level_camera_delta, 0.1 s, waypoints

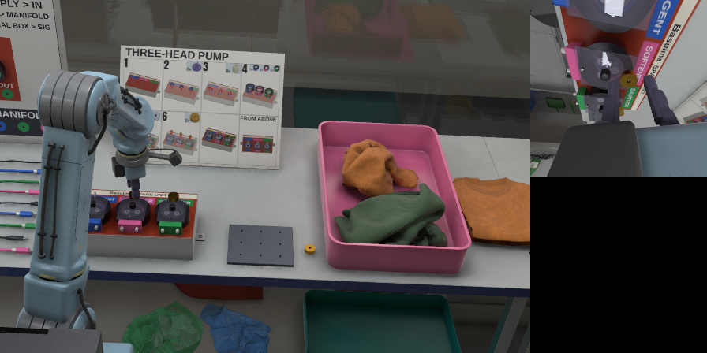R -233 1047 1283, 0 100 0, -37 0 93, 32. Camera 1177, 3 61 79, 100 -5 0

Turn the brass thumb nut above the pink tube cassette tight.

R503500501500471500500
